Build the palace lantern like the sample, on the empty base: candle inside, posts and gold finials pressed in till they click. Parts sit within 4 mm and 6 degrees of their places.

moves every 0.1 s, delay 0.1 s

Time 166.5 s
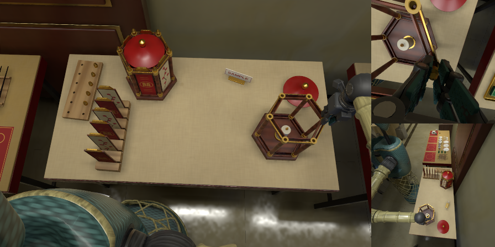C570 R621747340501600500599499487013e615670221

R499502499500500500500
hold
hold
R498499499499500501500
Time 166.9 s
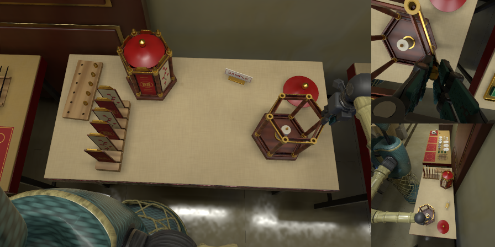C570 R621747340501600500599499487013e615670221

R498496499
hold
hold
hold
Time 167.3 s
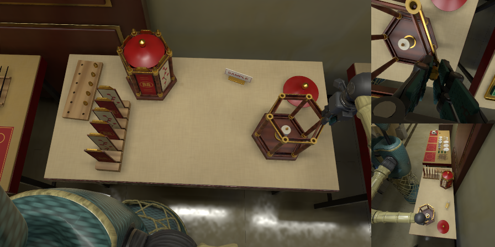C570 R621747340500600500599500487013e615670221

hold
hold
hold
R498498500
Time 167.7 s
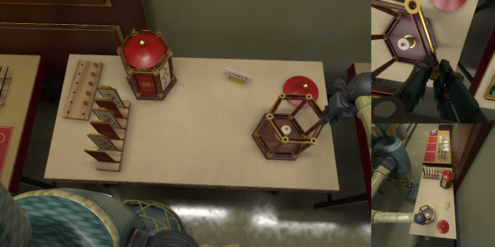C570 R621746340500600500599500487013e615670221

hold
hold
hold
R498501500
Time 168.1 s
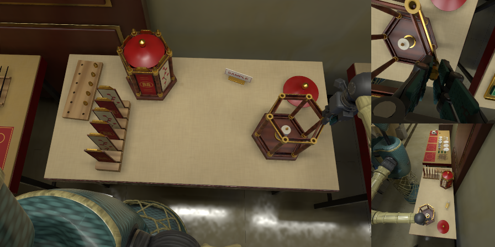C570 R621746340500600500599500487013e615670221

R498503500
R498504500
R499505500
R499506500
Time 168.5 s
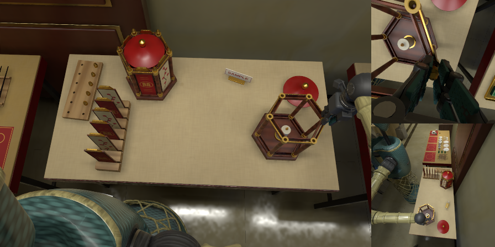C570 R621747340500600500599500487013e615670222

R499508500
R499510500
R500513499
R501515499
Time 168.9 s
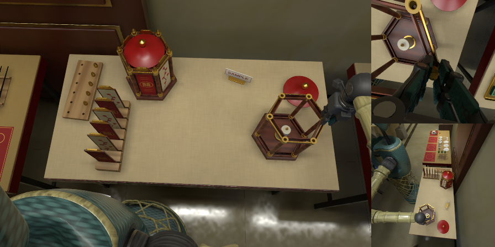C570 R621747340501600500599499487013e615670222

R502517499
R503503500500500501500
R502502500
hold
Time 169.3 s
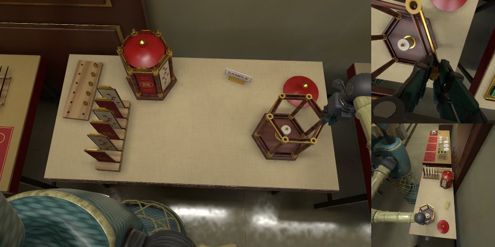C570 R621747340500600500599500487013e615670221

hold
hold
R499502499
R499502498
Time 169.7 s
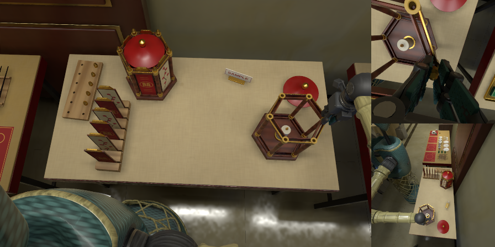C570 R621747340501600500599499487013e615670221

R499499499
R499497499
R500497500
hold
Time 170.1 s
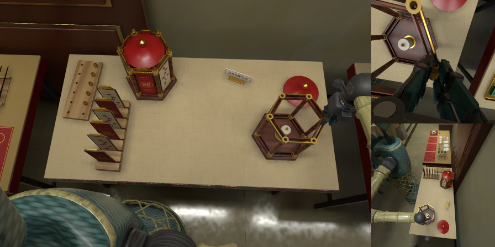C570 R621747340500600500599500487013e615670221

hold
hold
hold
hold
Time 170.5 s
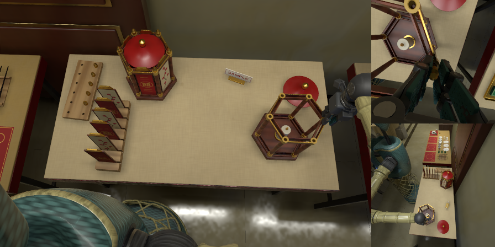C570 R622747340500600500599500487013e615670221

R498499501
R498500503
R497502504
R497504503
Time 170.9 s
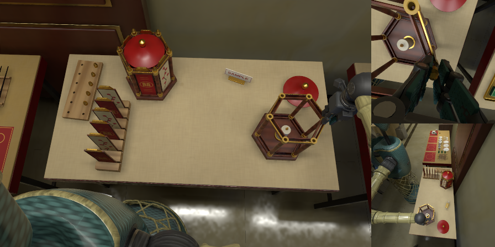C570 R621747341500600500599500487013e615669222

R498504501
R498504500
R498505500
R498505501
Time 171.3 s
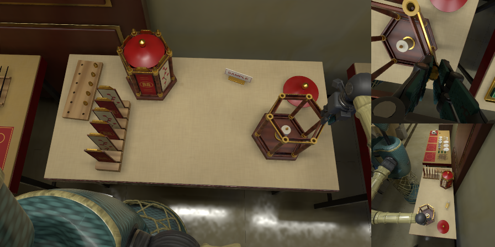C570 R621749341500600500599500487013e615669223

R499507500
R499510500
R499512500
R500513499
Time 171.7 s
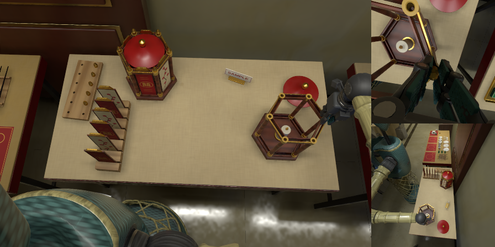C570 R621749341501600500599499487013e615669223

R500514499
hold
R501502500
hold
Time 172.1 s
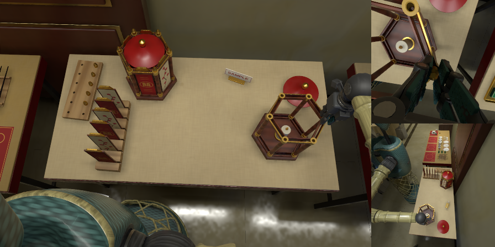C570 R621749341501600500599499487013e615669223

hold
hold
R499502499
hold
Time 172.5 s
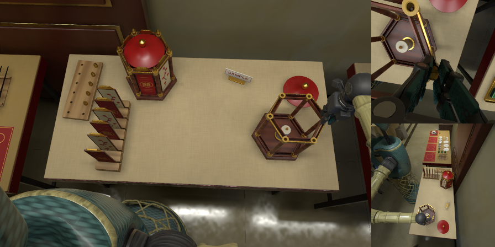C570 R621749341501600500599499487013e615669223

R499500501
hold
hold
hold
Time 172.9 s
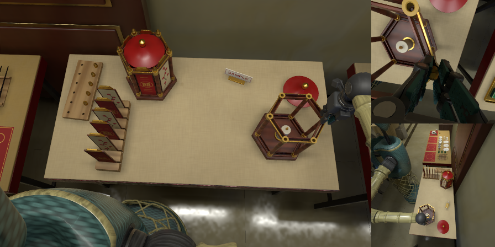C570 R621749341501600500599499487013e615669223

R499499500
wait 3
R499499500500500500519
hold
hold
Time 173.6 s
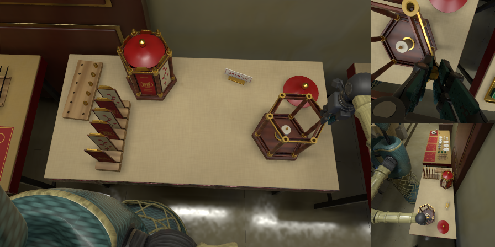C570 R622749341501600500599499487033e615669223

hold
hold
R498491499
R497481499
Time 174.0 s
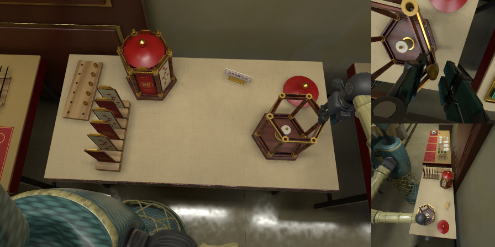C570 R622748341500600500599500487032e615669223

R485477501
R470479504
R454484508
R441491511
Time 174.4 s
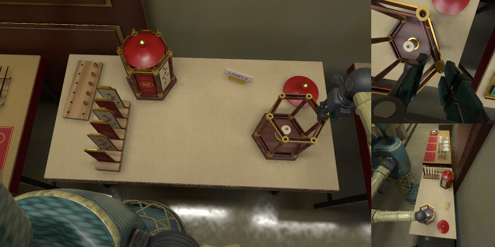C570 R611740343501600500599499487032e615667224

R434495512
R433497512
R432499512500500501500
R433500512
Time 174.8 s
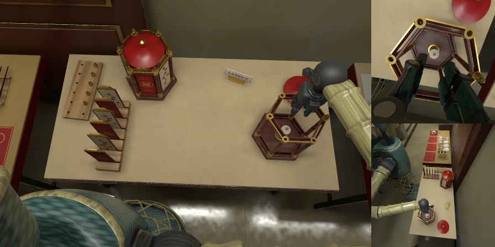C570 R587738347501600500599499487032e614659234

R435501512
R436501511e493486533
R437501511e492487535
R439502511
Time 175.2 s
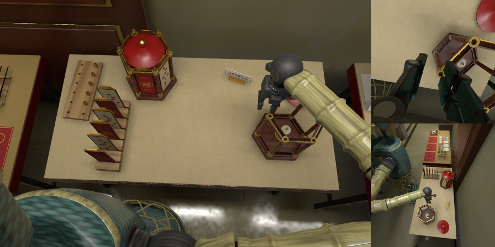C570 R558738351502600500599498487032e610650251

R442502510
R441502510500500502500
R437501511
R434500512e475483551
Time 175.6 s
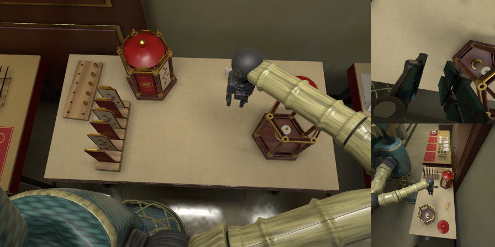C570 R532738356501600500599499487032e602641271

R433499512e473487551
R435499512
R437500512
R438501511
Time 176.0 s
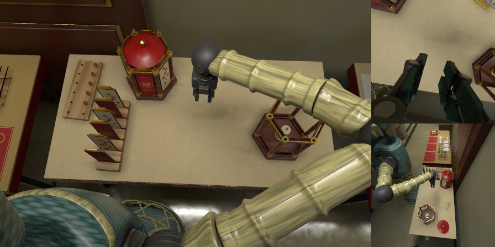C570 R504738361501600500599499487032e588635293

R435500512
R434500512e459495547
R435500511
R437500511
